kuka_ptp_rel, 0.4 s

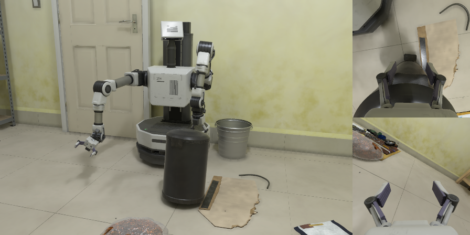R joints 91 14 85 159 -79 -28, 715 -331 262, 99 11 -8, 14 -85 50, 96. L joints 133 9 118 -22 -28 4, 429 298 333, -21 5 -98, 20 98 1, 71. Torso joints 99. Camera 2243 675 930, -93 -27 -25, -28 96 1

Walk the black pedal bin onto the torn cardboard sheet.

R: PTP_REL {A1 -0.04, A2 -0.12, A3 -0.05, A4 0.16, A5 0.00, A6 0.00}
L: PTP_REL {A1 -0.08, A2 -1.98, A3 0.24, A4 10.28, A5 0.89, A6 6.26}
L: GRIP(60.5)
